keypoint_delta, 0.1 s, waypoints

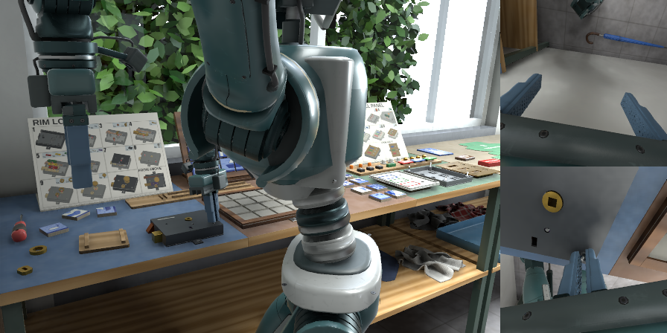R -90 403 1025, 14 98 -11, 50 3 87, 8. L -217 133 507, 1 100 0, 43 0 -90, 110. Base. Camera 452, 0 25 97, 100 -2 0

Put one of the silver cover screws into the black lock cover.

R500504500504500506496500494 L500500500 B500500500
